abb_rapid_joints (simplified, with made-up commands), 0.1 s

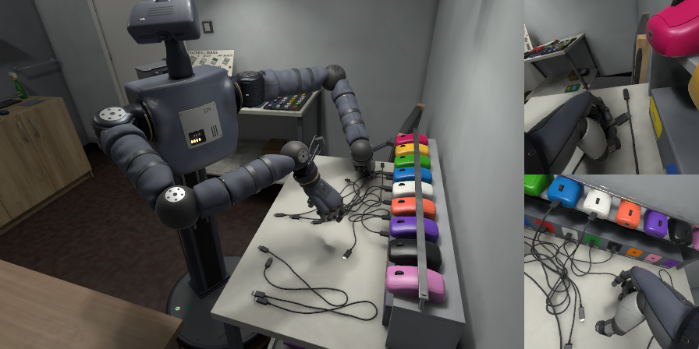R joints 73 3 -84 90 -124 75 -102, 463 163 91, -31 19 -93, 93 27 -25, 50, tips 15 2 124, 15 91 125, 6 43 74, -10 40 66, -21 39 59. L joints 85 75 -122 103 -123 94 6, 363 561 -3, 21 31 -93, 77 -63 -4, 4, tips 18 -33 106, 18 -61 108, 6 -43 74, -10 -40 66, -21 -39 60. Torso joints 688. Base. Camera 947 -410 672, -69 51 -51, 63 77 -8
T_ROB_R: MoveAbsJ [73.5,3.1,-84.4,90.3,-123.7,74.7,-102.2], v10, fine, tool0;
T_ROB_R: g_MoveTo 49.8;
T_ROB_R: Set_thumb [15.2,2.3,124.4];
T_ROB_R: Set_index [15.4,90.8,125.1];
T_ROB_R: Set_middle [6.0,43.4,74.4];
T_ROB_R: Set_ring [-10.1,40.3,66.2];
T_ROB_R: Set_little [-21.0,38.8,59.3];
T_ROB_L: MoveAbsJ [85.4,75.0,-122.2,103.1,-123.1,93.6,6.2], v10, fine, tool0;
T_ROB_L: g_MoveTo 3.8;
T_ROB_L: Set_thumb [17.6,-33.0,106.3];
T_ROB_L: Set_index [18.2,-60.6,107.7];
T_ROB_L: Set_middle [5.8,-43.0,74.1];
T_ROB_L: Set_ring [-9.7,-40.1,66.4];
T_ROB_L: Set_little [-21.4,-39.3,59.8];
Set_torso [688.4];
Set_base [0.0,0.0,0.0];

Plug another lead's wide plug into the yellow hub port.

T_ROB_R: MoveAbsJ [73.5,3.0,-84.4,90.0,-123.7,74.6,-102.3], v20, fine, tool0;
T_ROB_R: g_MoveTo 49.9;
T_ROB_R: Set_thumb [15.0,2.6,124.5];
T_ROB_R: Set_index [15.5,90.4,125.1];
T_ROB_R: Set_middle [6.0,43.4,74.5];
T_ROB_R: Set_ring [-10.2,40.4,66.8];
T_ROB_R: Set_little [-20.7,38.8,59.4];
T_ROB_L: MoveAbsJ [84.4,74.2,-122.4,102.3,-123.1,92.8,6.8], v40, fine, tool0;
T_ROB_L: g_MoveTo 0.0;
T_ROB_L: Set_thumb [17.6,-36.5,106.8];
T_ROB_L: Set_index [18.7,-55.6,107.7];
T_ROB_L: Set_middle [5.7,-43.1,74.3];
T_ROB_L: Set_little [-21.3,-39.4,59.9];
